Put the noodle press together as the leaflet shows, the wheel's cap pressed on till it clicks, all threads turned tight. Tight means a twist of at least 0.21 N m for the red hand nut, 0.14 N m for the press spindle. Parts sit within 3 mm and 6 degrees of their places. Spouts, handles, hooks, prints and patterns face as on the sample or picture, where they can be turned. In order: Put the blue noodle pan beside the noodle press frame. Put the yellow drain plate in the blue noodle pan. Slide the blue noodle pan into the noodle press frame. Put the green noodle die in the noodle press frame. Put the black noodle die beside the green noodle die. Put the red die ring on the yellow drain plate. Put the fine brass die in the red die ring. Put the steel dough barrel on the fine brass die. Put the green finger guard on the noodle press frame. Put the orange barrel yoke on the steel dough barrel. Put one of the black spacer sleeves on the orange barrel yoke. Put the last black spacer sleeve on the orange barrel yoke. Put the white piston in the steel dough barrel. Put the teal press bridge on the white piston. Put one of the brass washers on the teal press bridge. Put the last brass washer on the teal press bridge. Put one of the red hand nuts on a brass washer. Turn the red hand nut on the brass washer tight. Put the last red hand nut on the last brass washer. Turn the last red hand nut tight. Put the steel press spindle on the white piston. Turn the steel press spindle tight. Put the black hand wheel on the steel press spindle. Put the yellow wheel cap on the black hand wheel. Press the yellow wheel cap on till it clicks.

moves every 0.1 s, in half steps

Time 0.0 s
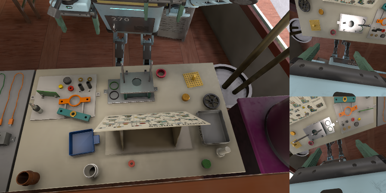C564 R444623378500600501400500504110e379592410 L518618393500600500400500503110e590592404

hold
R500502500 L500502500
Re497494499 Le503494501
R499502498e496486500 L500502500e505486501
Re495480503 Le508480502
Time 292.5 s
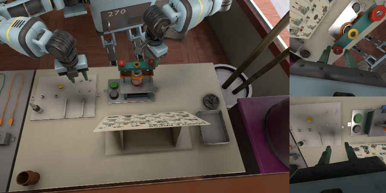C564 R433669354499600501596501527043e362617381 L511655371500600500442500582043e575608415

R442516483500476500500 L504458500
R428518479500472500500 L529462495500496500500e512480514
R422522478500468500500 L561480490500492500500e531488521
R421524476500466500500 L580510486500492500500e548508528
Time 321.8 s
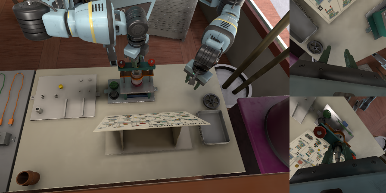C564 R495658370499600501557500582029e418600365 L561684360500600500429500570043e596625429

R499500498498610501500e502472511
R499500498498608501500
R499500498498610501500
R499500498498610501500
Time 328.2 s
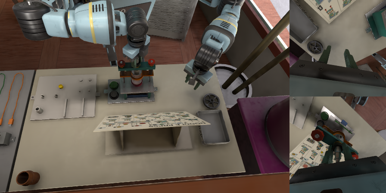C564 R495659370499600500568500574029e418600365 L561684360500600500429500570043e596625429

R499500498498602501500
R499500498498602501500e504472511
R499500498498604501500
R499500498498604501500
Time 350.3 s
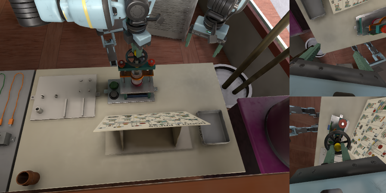C564 R495642370499600500556500417021e418591369 L560639375501600500410501543106e600604439

R500510500
hold
hold
R500500500
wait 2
R500504500
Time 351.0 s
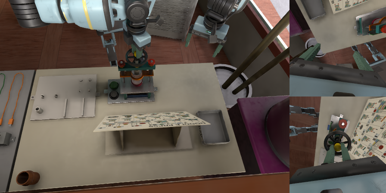C564 R495643370499600500556500417021e418592369 L560639375501600500410501543106e600604439

R500508500
R500510500
R500512500
R500516500
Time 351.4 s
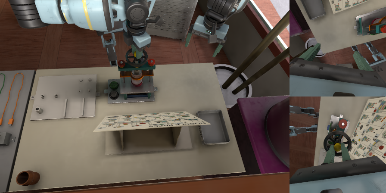C564 R495644370500600500556500417021e418592368 L559639375501600499410501543106e600604439

R500520500
hold
R497518499
hold
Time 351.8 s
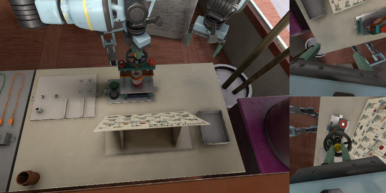C564 R495644370500600499556499417021e418593368 L560639375501600500410501543106e600604439

hold
R499522498
R499524498
R499524498
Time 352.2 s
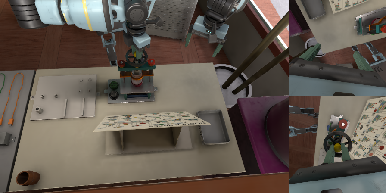C564 R495645370500600500556500417021e418593368 L559639375501600499410501543106e600604439

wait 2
R499510498
R499500498501500502515
R500498500
R498498501
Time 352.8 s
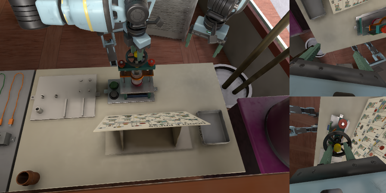C564 R495645370499600500556500417036e418593368 L560639375501600500410501543106e600604439

hold
R500500500
L500502500
hold
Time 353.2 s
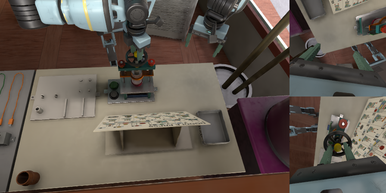C564 R495645370499600500556500417036e418593368 L560639375501600500410501543106e600604439

hold
hold
R500490500
R500478500
R500472500
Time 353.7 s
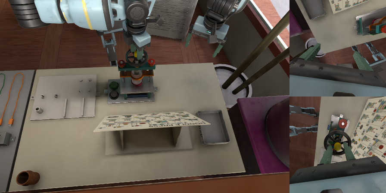C564 R495642370499600500556500417036e418592369 L560639375501600500410501543106e600604439

R501476502
R501486502
R500496500
hold
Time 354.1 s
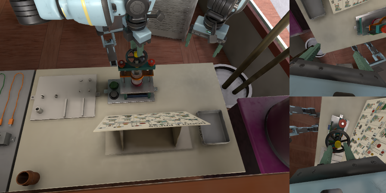C564 R495639370499600500556500417036e419590369 L560639375501600500410501543106e600604439

R500500500500500500464
R500500500
hold
hold
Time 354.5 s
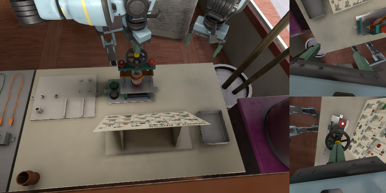C564 R495639370499600500556500417000e418590369 L560639375501600500410501543106e600604439

hold
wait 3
R500506500
R500512500
R502516499
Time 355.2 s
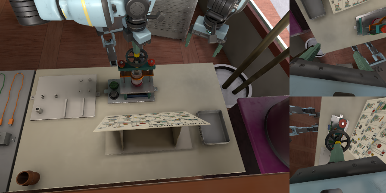C564 R495640370499600500556500417000e418591369 L560639375501600500410501543106e600604439

R502514499
R501520497
R499526498501500502500
hold
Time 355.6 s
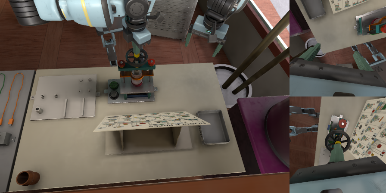C564 R495640370500600500556500417000e418591369 L559639375501600499410501543106e600604439

hold
R502514499
R500500500
R500472500
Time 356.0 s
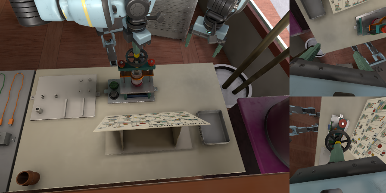C564 R495640370499600500556501417000e419591369 L560639375501600500410501543106e600604439

R493442500499500498512
R465434504
R438444504500500500528e443474517
R417466504
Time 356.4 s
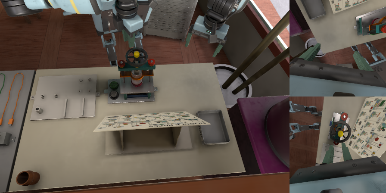C564 R485627371500600500556500417028e412586372 L560639375501600499410501543106e600604439

R408482505500500500518
R405488504
R405488504501500502514
R413490506
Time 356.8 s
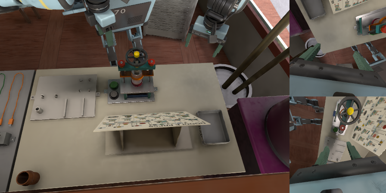C564 R465624371500600500556500417056e393588375 L559639375501600499410501543106e600604439

R427492505500500500504
R448494502
R468496500
R487498501
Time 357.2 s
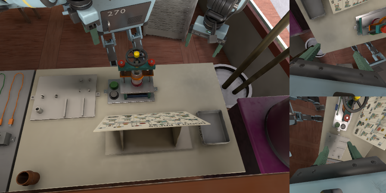C564 R454623372500600500556500417060e381591378 L559639375501600499410501543106e600604439

hold
hold
hold
hold
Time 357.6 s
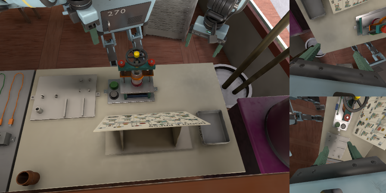C564 R454623372500600500556500417060e381591378 L560639375501600500410501543106e600604439

hold
hold
hold
hold
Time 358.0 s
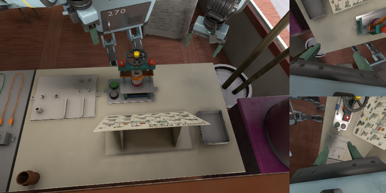C564 R454623372500600500556500417060e381591378 L560639375501600500410501543106e600604439

done
